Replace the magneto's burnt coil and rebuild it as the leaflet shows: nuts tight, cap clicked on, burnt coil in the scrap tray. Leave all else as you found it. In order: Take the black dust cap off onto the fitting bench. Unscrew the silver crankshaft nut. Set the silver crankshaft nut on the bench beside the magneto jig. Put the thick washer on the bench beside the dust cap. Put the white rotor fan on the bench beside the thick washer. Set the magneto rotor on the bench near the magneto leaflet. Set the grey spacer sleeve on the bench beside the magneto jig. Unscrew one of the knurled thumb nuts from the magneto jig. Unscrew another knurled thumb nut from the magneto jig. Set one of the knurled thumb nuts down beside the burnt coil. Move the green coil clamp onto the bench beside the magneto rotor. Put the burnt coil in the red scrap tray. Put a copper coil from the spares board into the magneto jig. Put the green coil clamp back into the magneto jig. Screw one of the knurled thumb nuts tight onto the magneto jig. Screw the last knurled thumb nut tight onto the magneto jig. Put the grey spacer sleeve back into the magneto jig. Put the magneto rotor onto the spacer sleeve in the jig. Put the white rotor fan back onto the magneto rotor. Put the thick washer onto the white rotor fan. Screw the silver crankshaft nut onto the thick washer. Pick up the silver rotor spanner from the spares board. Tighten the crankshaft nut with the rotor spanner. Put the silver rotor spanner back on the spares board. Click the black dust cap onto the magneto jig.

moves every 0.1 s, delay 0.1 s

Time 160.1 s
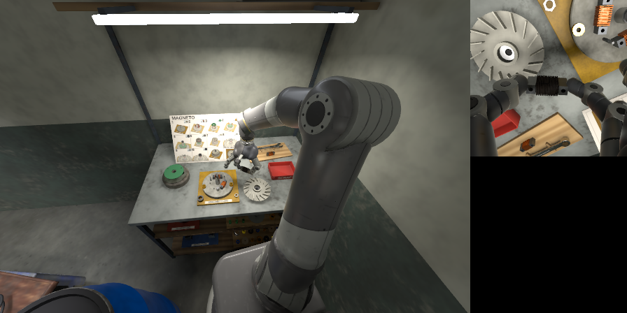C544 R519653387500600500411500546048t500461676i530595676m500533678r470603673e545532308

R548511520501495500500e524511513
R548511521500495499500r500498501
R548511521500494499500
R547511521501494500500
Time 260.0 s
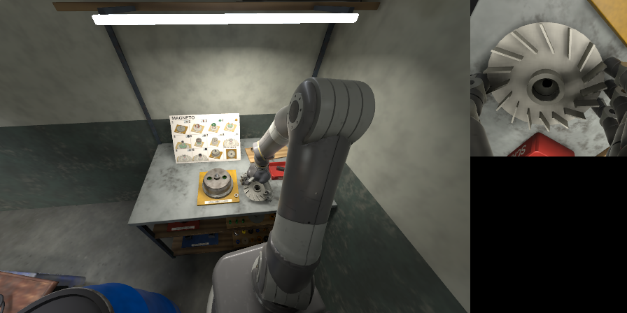C544 R531679373499600501431499573146t500413676i530574678m500582678r470573678e538532311

Rt500523505i500489502m500489503r500491502
Rt500520504i500488502m500491502r500488502
Ri500486502m500491502r500487502
R500498500t500520503r500487501
R500491500i500487501
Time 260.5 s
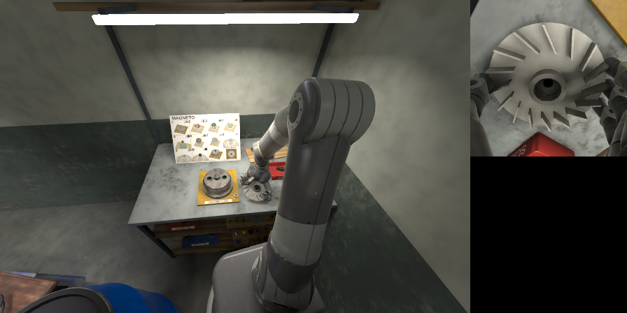C544 R531678373499600501431499573140t500416676i530574678m500580679r470574678e538532311

R500482500
R500471500
R499463500
R492461501499498500500
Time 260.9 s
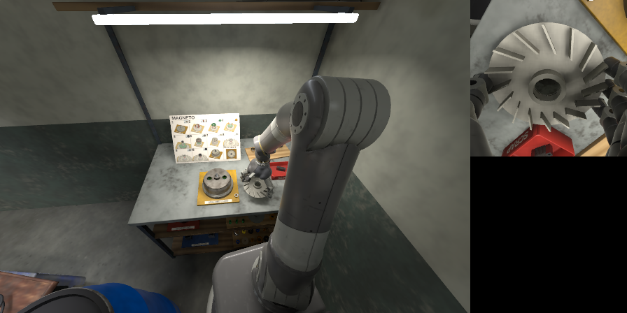C544 R530666373499600502431498573140t500416676i530573678m500579679r470573678e536529301

R484465502499497500500
R473475504500496500500
R464485505500495500500
R460489506499495500500
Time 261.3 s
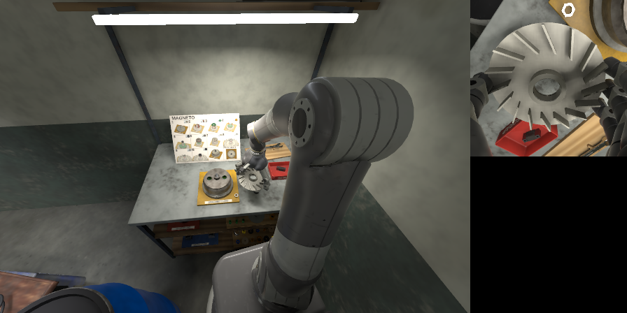C544 R519655375499600502427498568140t500416676i530573678m500579679r470573678e533527296

R459490506499495500500
R459490505500494500500
R460490505500494501500
R460490506500494501500
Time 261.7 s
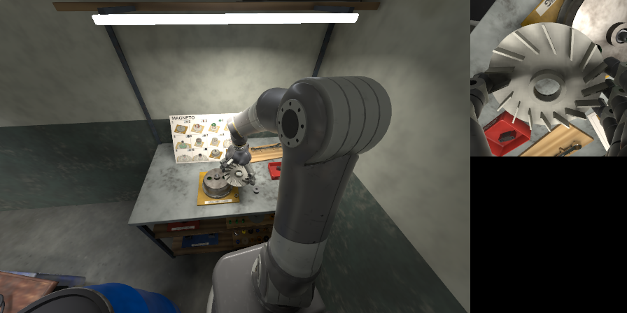C544 R501650377499600501421499562140t500416676i530573678m500579679r470573678e530528299

R460491506500494500500
R459491505500494500500
R461494505500495501500
R469507504500496501500
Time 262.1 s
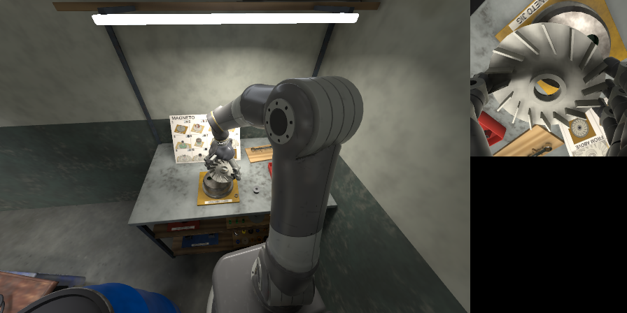C544 R483647380499600500416499555140t500416676i530573678m500579679r470573678e526530304

R478520503500497500500
R488525502
R497522501
R501514500501500501500
